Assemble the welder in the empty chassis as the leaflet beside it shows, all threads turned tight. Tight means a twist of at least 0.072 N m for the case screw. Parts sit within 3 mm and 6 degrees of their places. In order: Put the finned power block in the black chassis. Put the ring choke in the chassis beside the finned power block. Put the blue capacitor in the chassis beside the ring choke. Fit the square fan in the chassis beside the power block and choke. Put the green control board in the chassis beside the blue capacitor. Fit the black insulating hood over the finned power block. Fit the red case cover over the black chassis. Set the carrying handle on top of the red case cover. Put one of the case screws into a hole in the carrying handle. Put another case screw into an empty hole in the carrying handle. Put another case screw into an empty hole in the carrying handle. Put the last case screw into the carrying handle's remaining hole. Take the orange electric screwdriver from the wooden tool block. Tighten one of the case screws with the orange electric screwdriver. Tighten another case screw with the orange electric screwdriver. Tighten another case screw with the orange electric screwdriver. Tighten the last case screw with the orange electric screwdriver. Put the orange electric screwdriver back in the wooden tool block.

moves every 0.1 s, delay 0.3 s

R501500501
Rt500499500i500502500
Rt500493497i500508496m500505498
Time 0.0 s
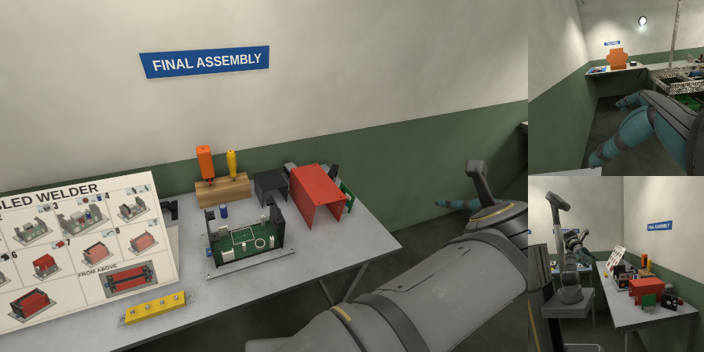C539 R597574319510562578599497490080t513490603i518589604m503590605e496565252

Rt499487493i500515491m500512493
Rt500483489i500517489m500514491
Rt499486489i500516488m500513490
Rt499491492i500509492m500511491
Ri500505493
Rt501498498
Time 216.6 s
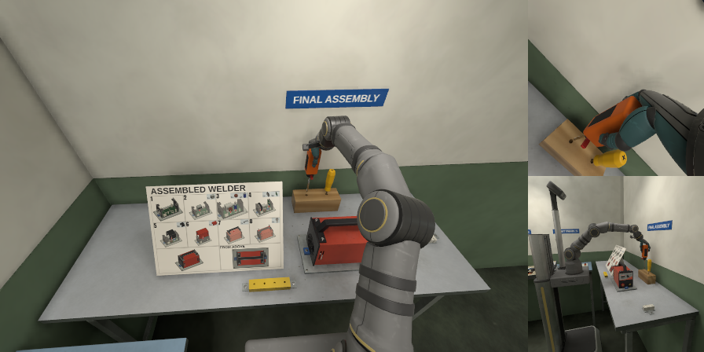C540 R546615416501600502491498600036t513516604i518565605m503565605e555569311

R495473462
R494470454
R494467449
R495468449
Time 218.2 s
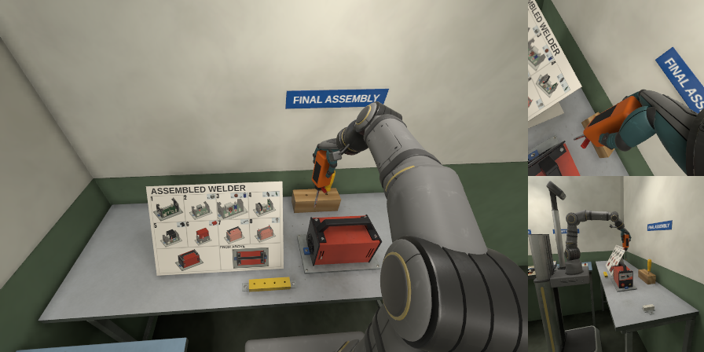C540 R544592374501600501459499591036t513516604i518565605m503565605e542548274

R502512496499492500500
R501513498500494500500
R500510500500496500500
hold
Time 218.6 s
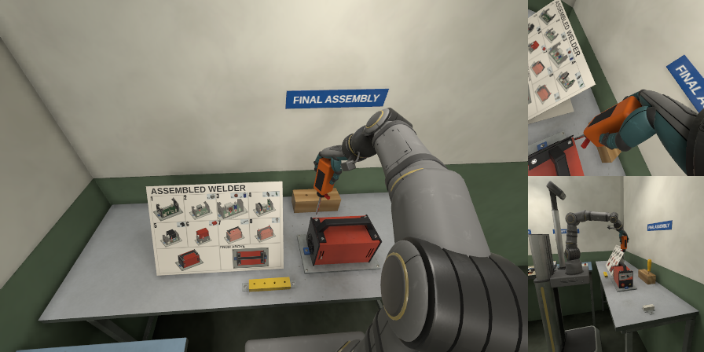C540 R545595370501600501446500584036t513516604i517565605m503565605e541548274

hold
R501499500
hold
hold
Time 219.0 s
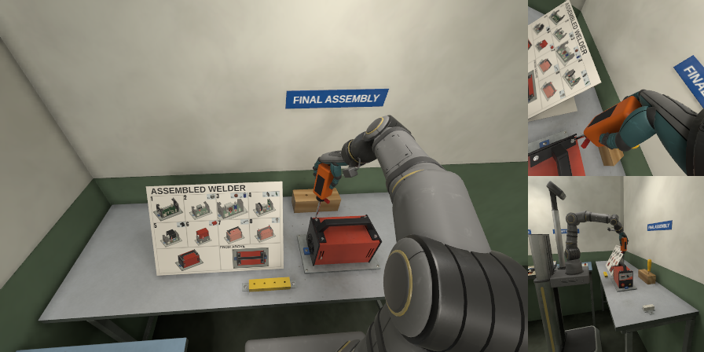C540 R545599370501600501442500582036t513516604i517565605m503565605e542548274

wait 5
R500500500500500499500
R500502500
R500503500
R501503500
Rt500528491
hold
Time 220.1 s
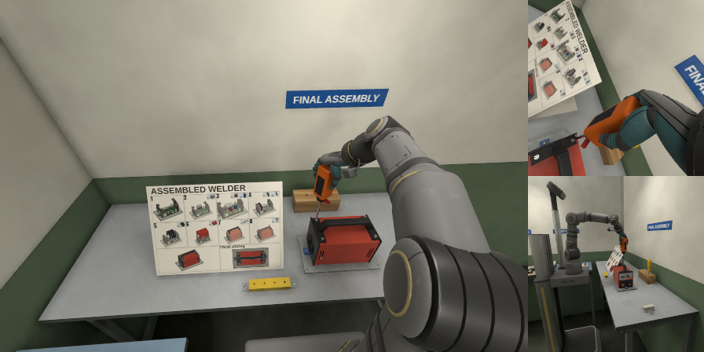C540 R545599369502600500442500582036t513516604i517565605m503565605e542548274

hold
hold
hold
hold
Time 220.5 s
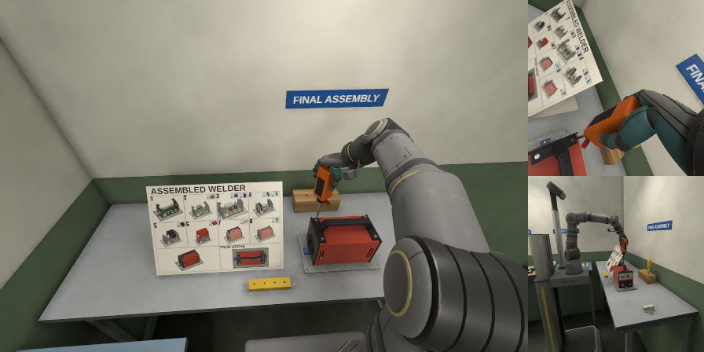C540 R545600369501600500442500582036t513516604i517565605m503565605e542548274

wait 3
R500501500
R500503500
R500506500
R500508501
R501508501499501500500
hold
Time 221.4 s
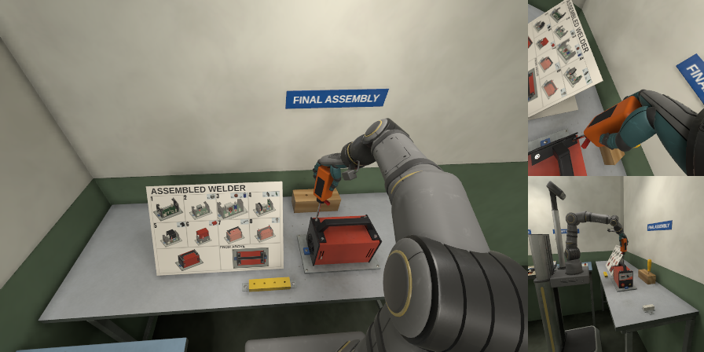C540 R545600369501600501442500582036t512516604i517565605m503565605e542548274

R501507501
R501506501
hold
hold
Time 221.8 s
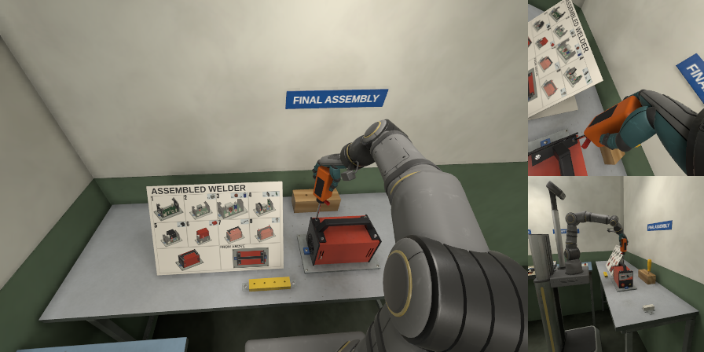C539 R545601370502600501443500582036t512516604i517565605m503565605e542548275

hold
hold
R501506501500501500500
hold
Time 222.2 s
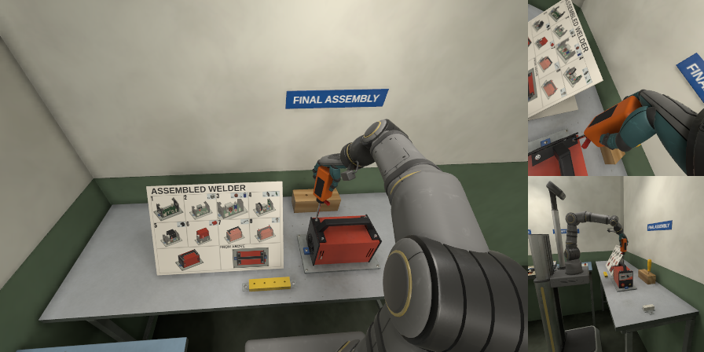C539 R545601370501600500443500582036t512516604i517565605m503565605e542548275

hold
hold
hold
Rt502529491
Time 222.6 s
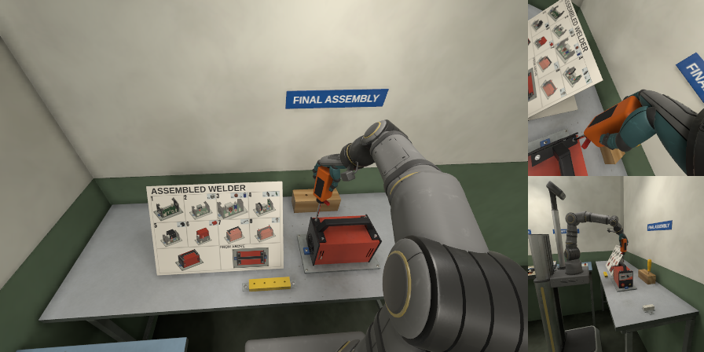C539 R545601370501600501444500583036t512516604i517565605m503565605e542548274

R501505501499501500500
R501506501
hold
hold
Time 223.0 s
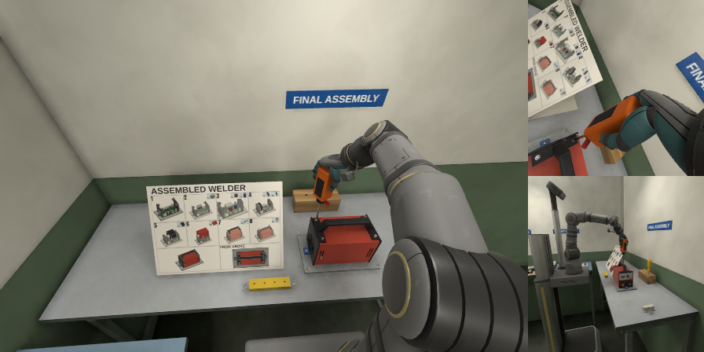C539 R545601370501600501444500583036t512516604i517565605m503565605e542548274

hold
hold
hold
hold
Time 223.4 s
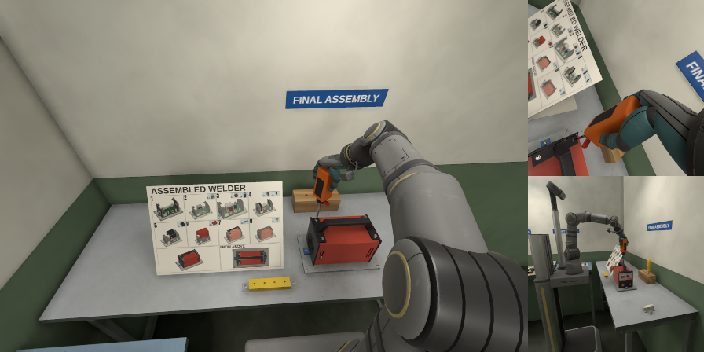C539 R545601370501600500445500583036t512516604i517565605m503565605e542548274

R501506501500501500500
hold
hold
hold
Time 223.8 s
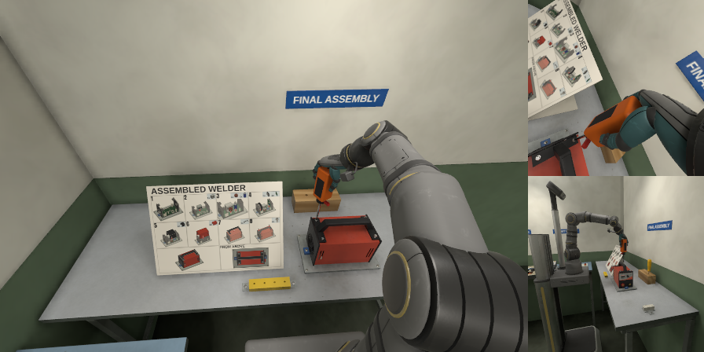C539 R545601370501600500445500583036t512516604i517565605m503565605e542548274

R500506501
hold
hold
R501506501499501499500
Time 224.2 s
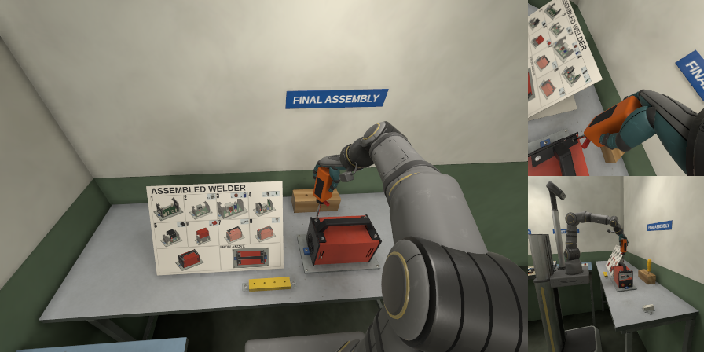C539 R545601370501600501446500584036t512516604i517565605m503565605e542548274

hold
Rt504529491i500487498m500484495
R501506501
R501499501500500500500
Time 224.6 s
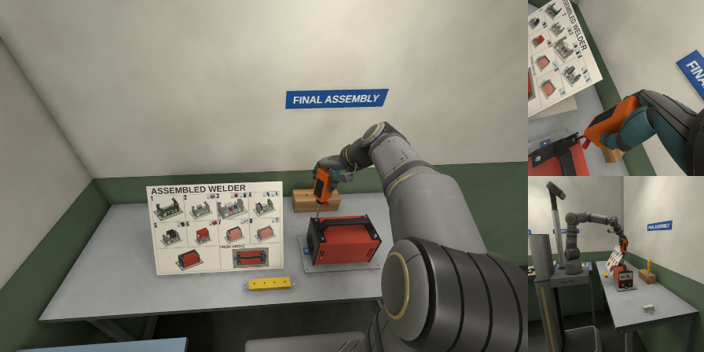C539 R545602370501600501446500584036t512516604i517565605m503565605e542548274

hold
Rt509528492m500481495
Rt512528491
hold
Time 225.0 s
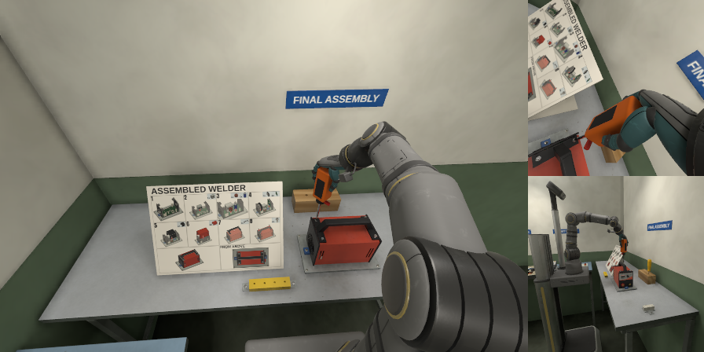C539 R545602370501600500445501584036t508517604i518565605m504567605e542548274

R502500501500501499500
R502499501500497499500t513528491
R503499501500491498500
R503497501500488498500
R502496500500488499500
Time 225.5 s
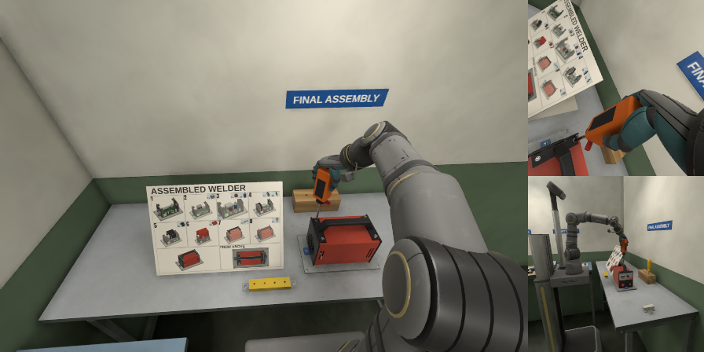C540 R545602370501600500444500583036t507517604i519565605m505567606e542548274

R502494500499489500500
R501492499499490500500
R501490500
R500487499500497500500
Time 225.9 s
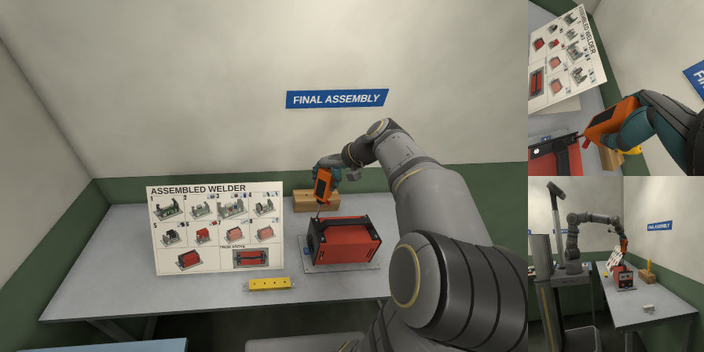C540 R546601370503600501433501575036t512517604i518565605m504566606e545549276

R499482498501498500500t500529490i499484497m500486496
R498476495501497500500
R497481491500493500500
R497485488499489500500
